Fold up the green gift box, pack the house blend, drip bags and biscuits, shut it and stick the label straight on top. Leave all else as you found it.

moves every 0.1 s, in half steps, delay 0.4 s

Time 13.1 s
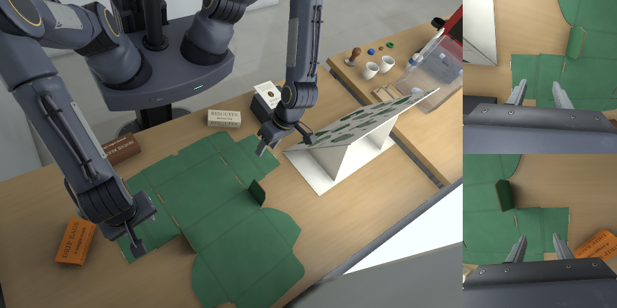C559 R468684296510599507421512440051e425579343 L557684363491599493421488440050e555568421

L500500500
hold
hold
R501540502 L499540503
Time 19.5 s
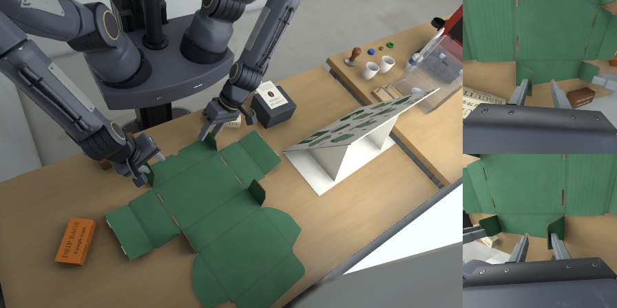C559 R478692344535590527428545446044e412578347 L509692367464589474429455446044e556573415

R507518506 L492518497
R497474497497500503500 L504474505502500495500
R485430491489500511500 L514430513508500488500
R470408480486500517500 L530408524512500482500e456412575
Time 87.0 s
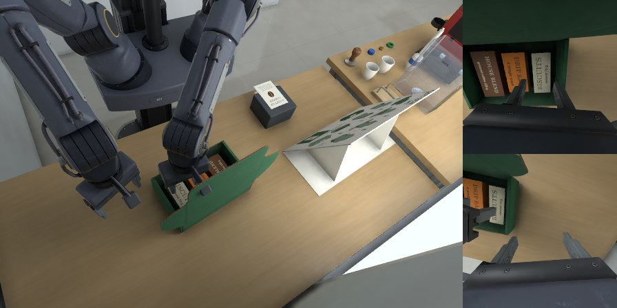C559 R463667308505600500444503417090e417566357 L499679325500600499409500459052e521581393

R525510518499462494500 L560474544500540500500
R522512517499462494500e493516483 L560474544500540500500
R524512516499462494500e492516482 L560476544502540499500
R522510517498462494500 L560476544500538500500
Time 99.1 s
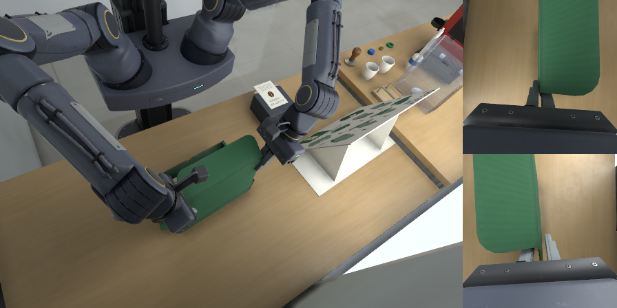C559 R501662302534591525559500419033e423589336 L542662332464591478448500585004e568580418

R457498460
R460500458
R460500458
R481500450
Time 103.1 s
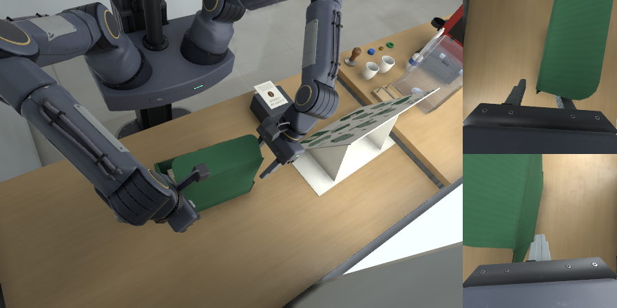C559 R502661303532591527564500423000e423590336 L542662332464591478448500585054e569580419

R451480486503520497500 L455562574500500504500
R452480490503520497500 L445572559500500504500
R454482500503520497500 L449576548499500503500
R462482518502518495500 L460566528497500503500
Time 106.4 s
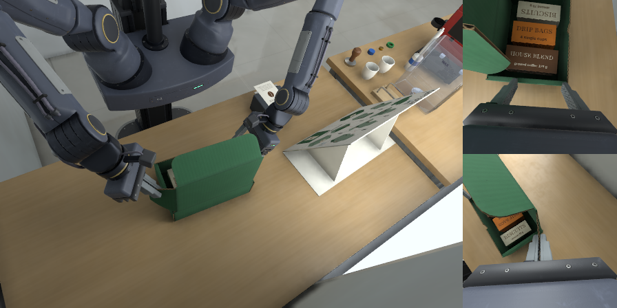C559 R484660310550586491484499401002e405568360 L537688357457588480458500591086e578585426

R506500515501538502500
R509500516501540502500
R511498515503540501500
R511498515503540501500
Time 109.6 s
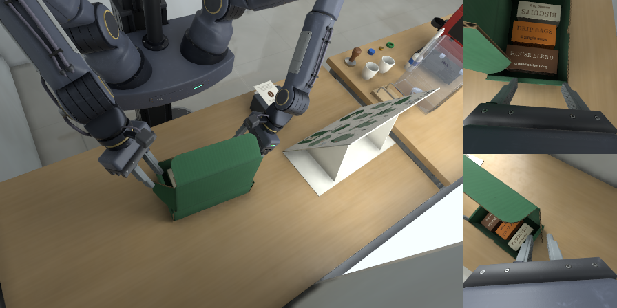C559 R481653315545588483466499406026e407559372 L537688357456588480458500591086e578586426

R500510474501462502500
R500510474500462504500
R500508474500464504500
R501510476499464503500
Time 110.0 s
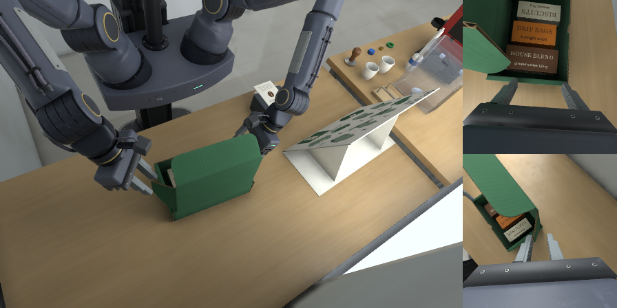C559 R480653310546589495492499400043e406565364 L537688357456588480458500591086e578585426

R501512476499464503500
R501514478500462504500
R506520482502464504500
R509530490501466502500
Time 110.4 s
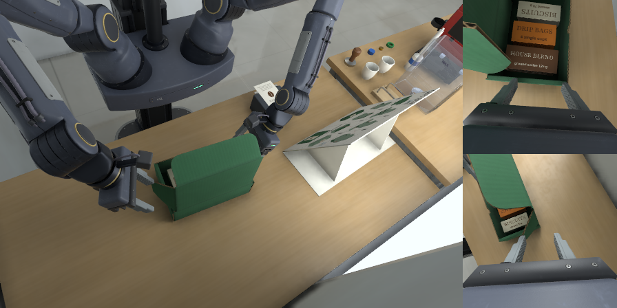C559 R480655304544590508519499402054e407572354 L537688357456588480458500591086e578585426

R508528494498476501500
R504514500498488501500
hold
hold
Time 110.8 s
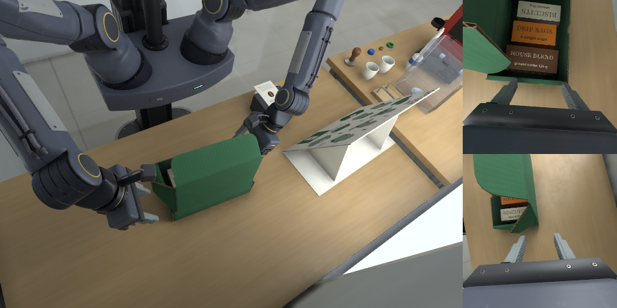C559 R481660300538590519544500410054e410580345 L537688357456588480458500591086e578585426

hold
R503498518500502500500
R509498535
R516496543
R521496539
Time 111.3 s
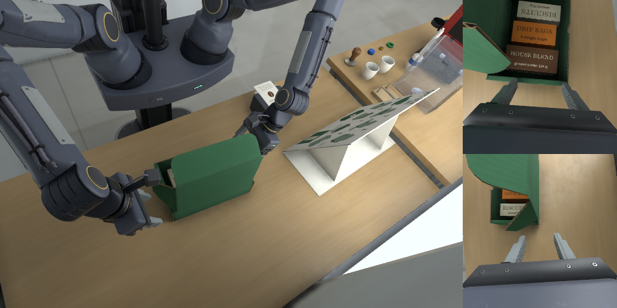C559 R482662300537591520549500413054e411582343 L537688357456588480458500591086e578585426

R527498532
R530498524
R534498518
R539500514
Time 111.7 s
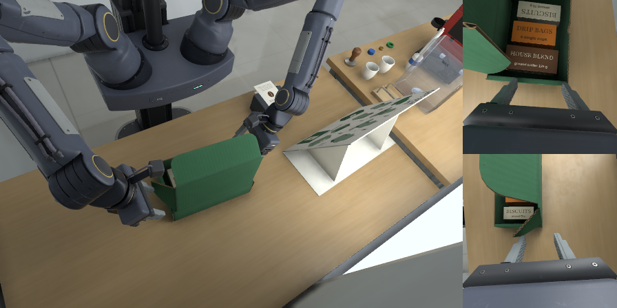C559 R484661306537591520548500413054e411578346 L537688357456588480458500591086e578585426

R541500509
R540500502
R527500502
hold
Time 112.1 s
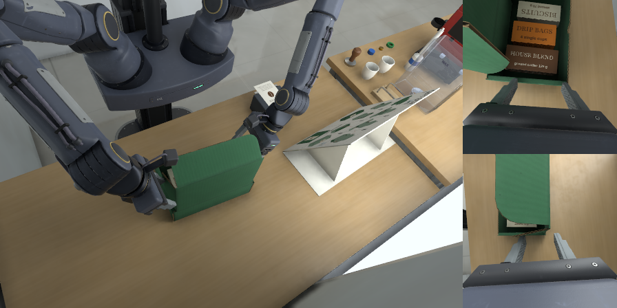C559 R490661311537591520548500413054e414578346 L537688357456588480458500591086e578585426

hold
R501498502500502500460
R501498502500502500460
R503498501500500500460
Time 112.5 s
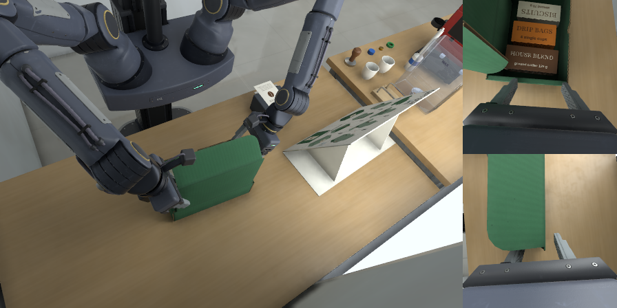C559 R496662311537591520549500413054e418579344 L537688357456588480458500591086e578585426

hold
hold
R501500502499502498460
R498500501499502498490
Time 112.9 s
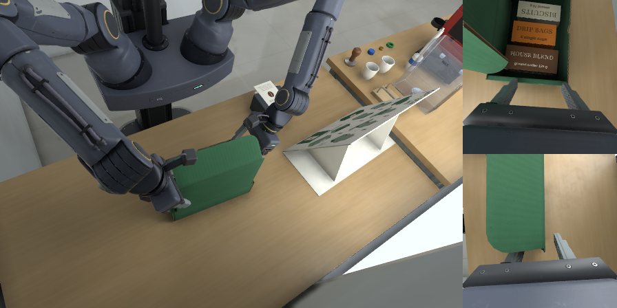C559 R496662311537591520548500412054e418579344 L537688357456588480458500591086e578585426

R498500501500500500492
R498500501500500500492
R498500501500500500486
hold
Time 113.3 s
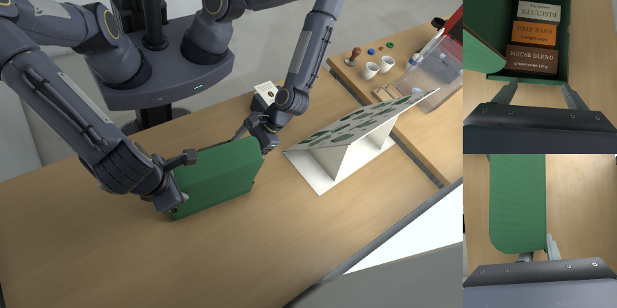C559 R497661311537591520548500412015e417579344 L537688357456588480458500591086e578585426

hold
hold
hold
hold
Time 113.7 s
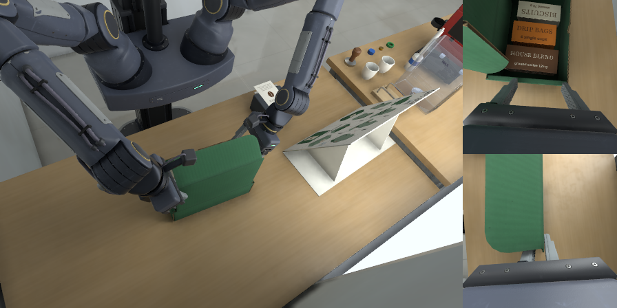C559 R497662311537590520548500412006e417579344 L537688357456588480458500591086e578585426

R499500503501500502540
R499500503501498502540
R499500503501498502540
R499500503501500502540
R501498502500500500540
R501498502500500500528
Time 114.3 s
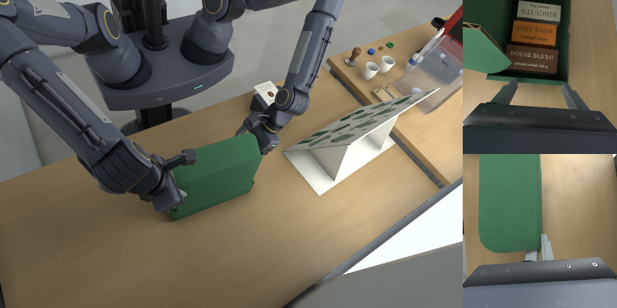C559 R497662311537591520548499412005e417579344 L537688357456588480458500591086e578585426

hold
hold
hold
hold
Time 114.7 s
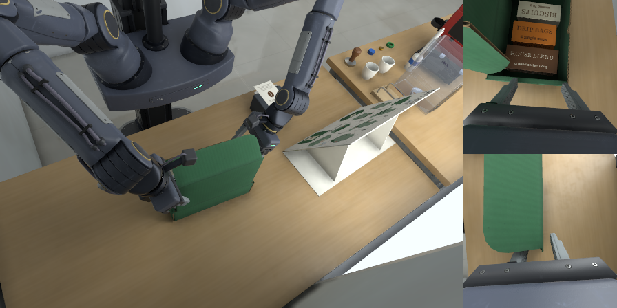C559 R497662311537591520548500412048e417579344 L537688357457588480458500591086e578585426

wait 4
R496498500
R464498487500508500500
R434492472500514500516
R442460471496512500500 L499510503
R473422477488506503500
R493400479479504507500
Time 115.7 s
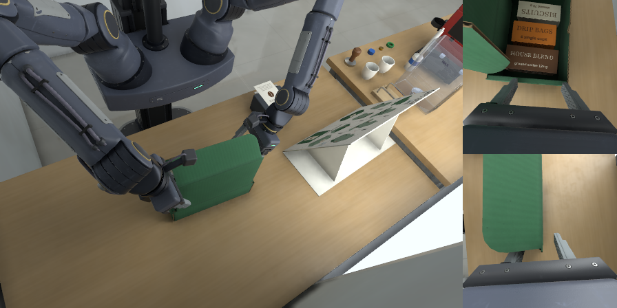C559 R496662311537591520548500412054e416579345 L537688357456588480458500591086e578585426

R498398479472504510500e504456546
R512402486468506512500
R531418502468506512500
R558442519468506512500
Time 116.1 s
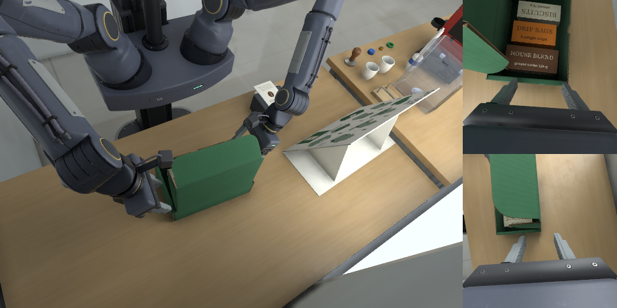C559 R486651305537592512541496409065e412572352 L537688357457588480458500591086e578585426

R576472535468506512500
R585486542468506512500
R586490544467504510500
R585496542471504508500
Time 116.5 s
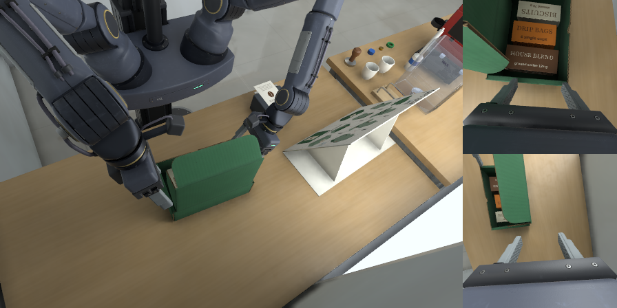C559 R490633303530595490538478410070e416564361 L537688357457588480458500591086e578585426

R583504541475504508500
R566510533485502506500
R544512522
R523506512
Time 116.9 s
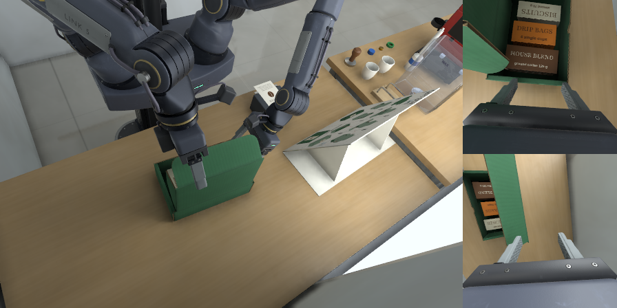C559 R508630312522592468538461416070e427560364 L537688357456588480458500591086e578585426

R509502505499500498500
hold
hold
hold
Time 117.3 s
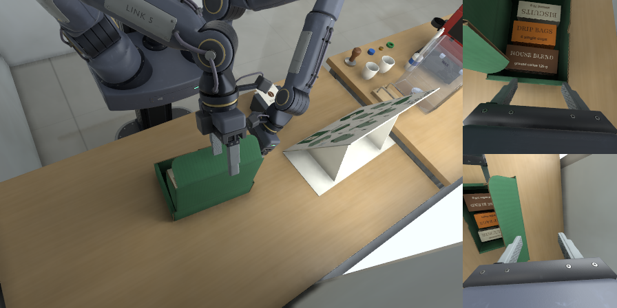C559 R520632318519589459538455419070e436561363 L537688357456588480458500591086e578585426

hold
R496498500
hold
hold
hold
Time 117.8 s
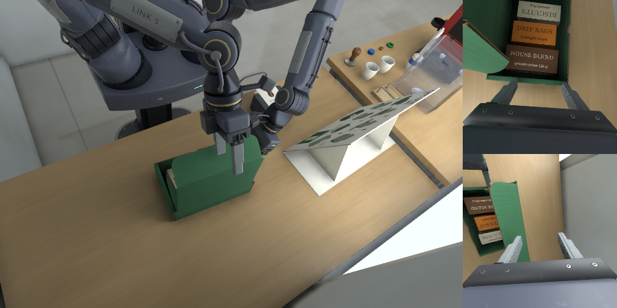C559 R521632318519589459538455419070e436561363 L537688357456588480458500591086e578585426

R491518519
R482538538503500501500
R471548560514500507500
R467546571524500511500
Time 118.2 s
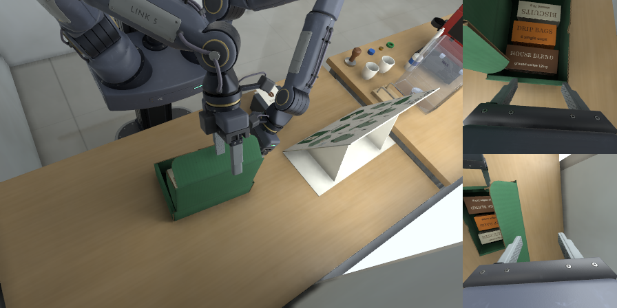C559 R520632318519589459538455419070e436561363 L537688357456588480458500591086e578585426

R465554576532500514500e497510484
R467564571535500515500
R470572563535500515500
R474578557533500516500
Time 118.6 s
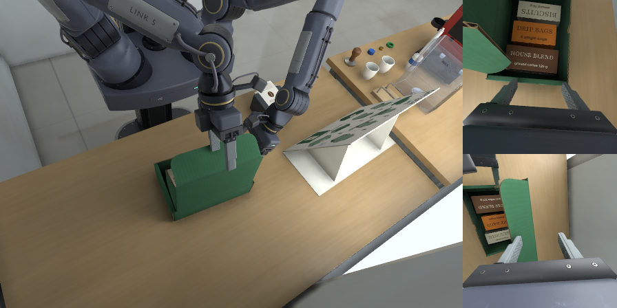C559 R516639326517592464539461417070e434560364 L537688357456588480458500591086e578585426

R478580546530500513500
R483576536521500508500
R489566524508500503500
R493554514496500500500
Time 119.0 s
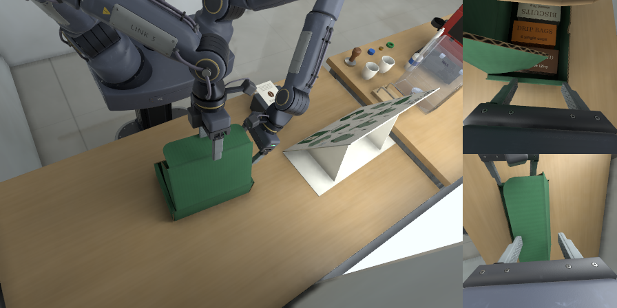C559 R510653340506599487542486410070e436564359 L537688357456588480458500591086e578585426

R497550503487500495500
R500546496481500491500
R504542489483500492500
R505532487489500496500 L499510503
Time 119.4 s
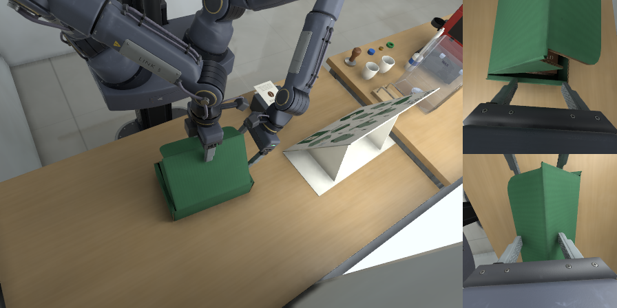C559 R507667347501600498542498409071e440568354 L537688357456588480458500591086e578585426

R504528489489500496500
R500524496484500494500
R496524506478500490500
R492520512476500489500
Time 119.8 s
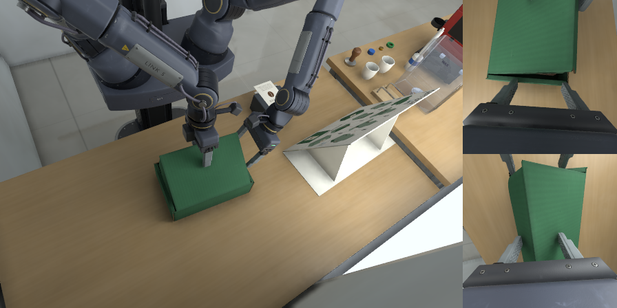C559 R507676346505599488542487410071e444569354 L537688357457588480458500591085e578586426

R489512524487500495500
R486504532501500502500
R483504538514498507500
R483508538518498507500
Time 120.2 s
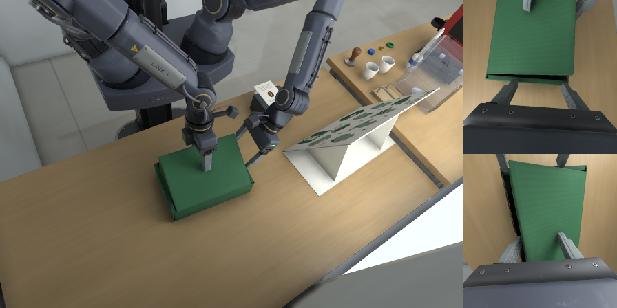C559 R507682346511597477540474412071e449566359 L537688357456588480458500591085e578585426

R489506524516500506500
hold
R497500503
hold
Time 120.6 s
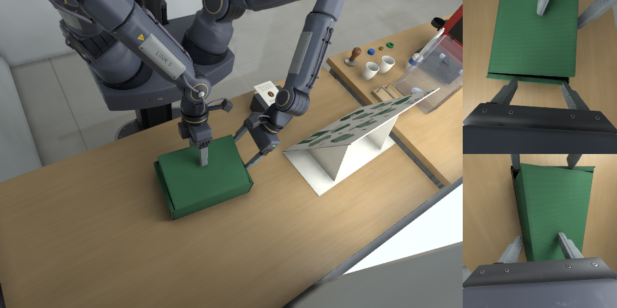C559 R504683352510597478541476412071e449566359 L537689357456588480458499591086e578586425

R497502503
R495510509505500502500
R492518517511500504500
R491524519
R492526517
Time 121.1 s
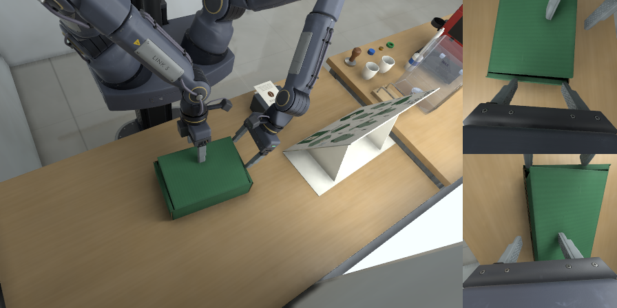C559 R504684354508598483541481411070e448566358 L537689357456588480458499591086e578586425

R493524509
R497514503 L500500504
R498472501e476494499 L510466509
R498434501 L521430513
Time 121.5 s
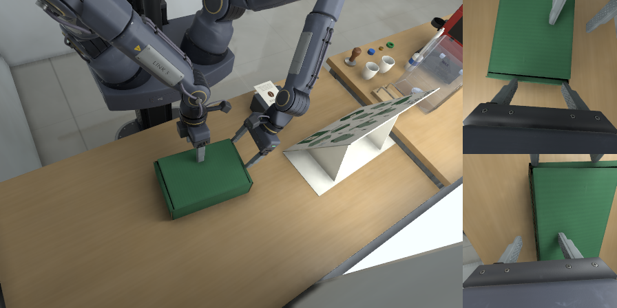C559 R502687356506599487542486410070e450569356 L537689357456588481458499591086e578586425

R499442503 L517436510
R499476503
hold
hold
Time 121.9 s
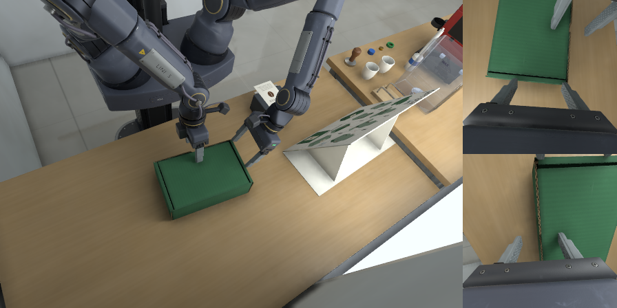C559 R502686357506599487542486410070e446567357 L539684358457588480458500591086e577581430

hold
hold
B498497500
B491490500
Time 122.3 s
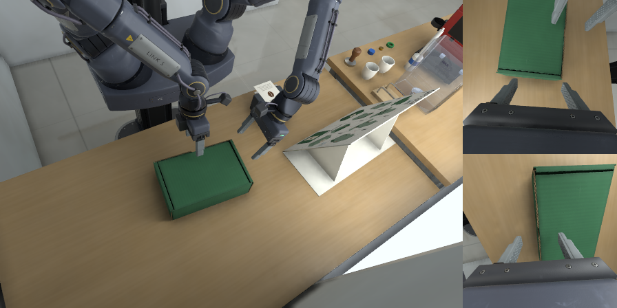C559 R502680357506599487542486410070e444566358 L540679359457588480458500591086e577580432

L496498502 B482480500
R494498502500500500500 B472470501
B465462501
B460456501
B458453500
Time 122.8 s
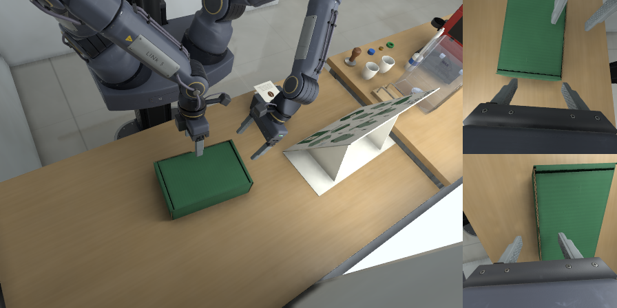C559 R499681358506599487542486410070e439566359 L538679359457588480458500591086e572580433

R500500500 B457452501
B459455501
B463460501
B470468500
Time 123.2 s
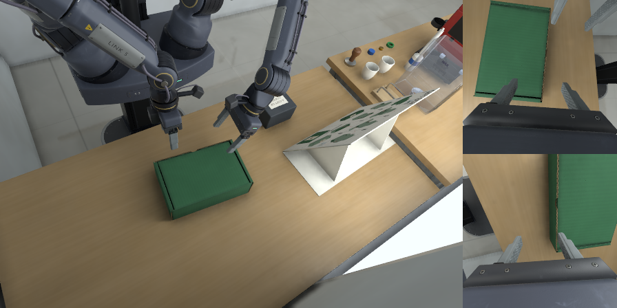C559 R478680362506599487542486410070e417566364 L516679364457588480458500591086e549579438

B480477500
B490488500
hold
hold
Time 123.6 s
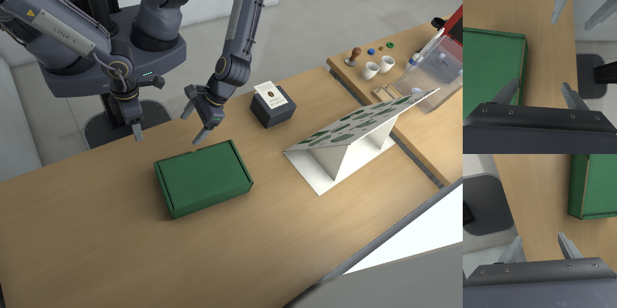C559 R454680367506599487542486410070e395566368 L492678369458588480457500590086e527580443

hold
hold
R496498502
hold
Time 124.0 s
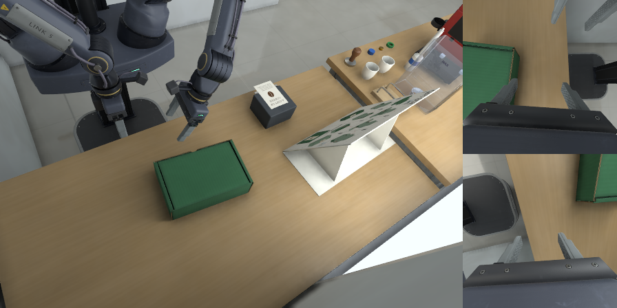C559 R449680368506599488542486410070e391566369 L487679370457588480457500590086e523580443

hold
R519496468504500498460 L526498530491494489460
R539494433507500497460 L552496560483490477460
R547492417509502496460 L567494576478488470460
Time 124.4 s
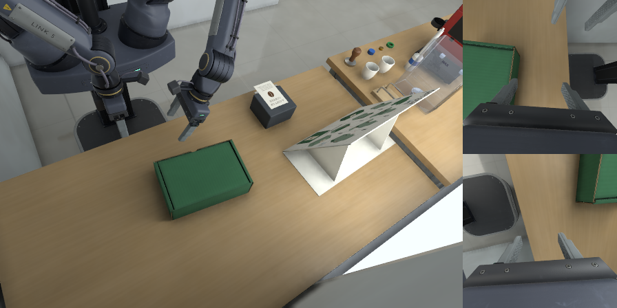C559 R449680368506599488542486410070e391566369 L487679370457588480457500590086e523580443

R548492419509502496460 L566494574478488470500
R547492417509500496460 L566494574478488470460
R548492419509500496464 L565494575479488472468
R549492416508502494500 L565494575479486472500
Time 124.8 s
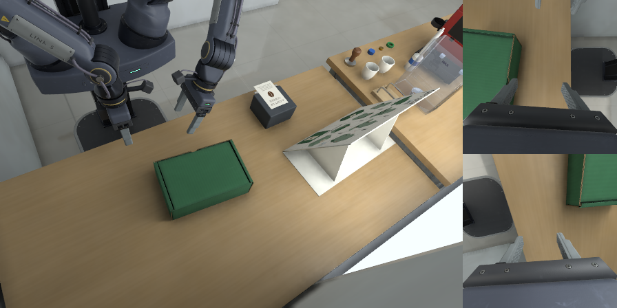C559 R455679357507599492542490410051e391570363 L496678379471590469453515587072e520572455

R550492418508502494500 L566492574480486469500
R546494419507500495500 L567490576480488469500
R542494425507500497500 L565490576478488470500
R535494439506502498500 L567492576478488470500
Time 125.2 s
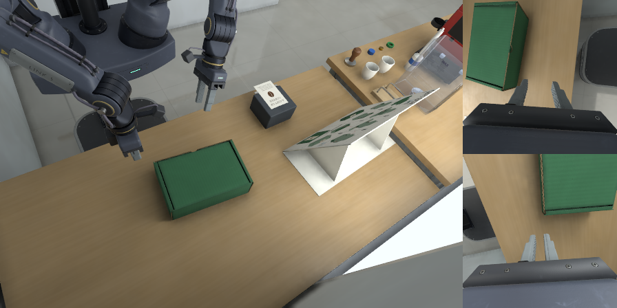C559 R466678340510600499541495409000e394580355 L509677395493588454451537579046e512563470

R525494457503502497500 L567490576478486470500
R512496477501500497500 L565488576479486472500
R503498492 L564488579478486470500
L566486578478488470500
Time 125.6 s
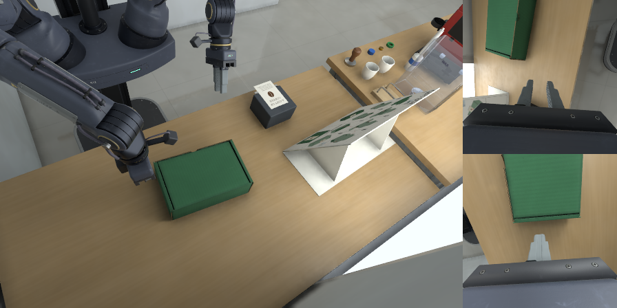C559 R475677325512599505540500408000e400591349 L523676410516579441455559567026e506560481

L566486578478488470500
L566486578478486470500e531530537
R498498501 L562488574481488471500
L538492547488492481500
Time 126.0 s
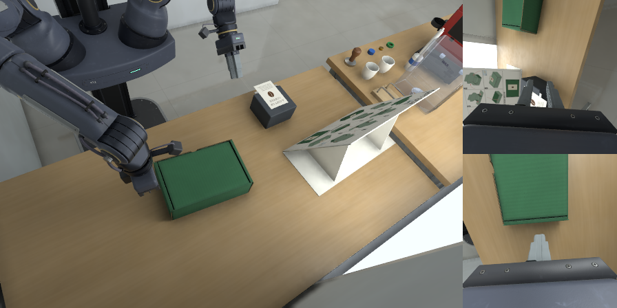C559 R477677322513599506540500408000e402593349 L536673426537564433464576553026e506561487

L512496517
hold
hold
hold
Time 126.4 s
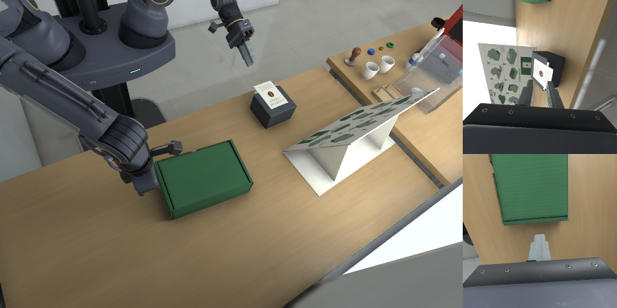C559 R477676322513599505540500408000e402593349 L548671440553547429475588541026e511566494

hold
hold
L497498499
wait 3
L502520495485500491500
L505540491471502484500
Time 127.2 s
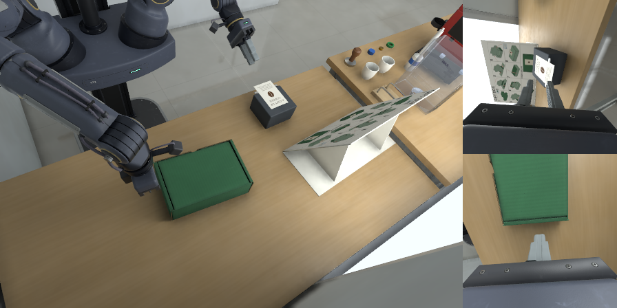C559 R477677322513599505540500408000e402593349 L548671440553547430476588540026e512567494

L509552492465502480500
L508550488467500479500
L514552472473500483500
L520550456480500489500
L522530456
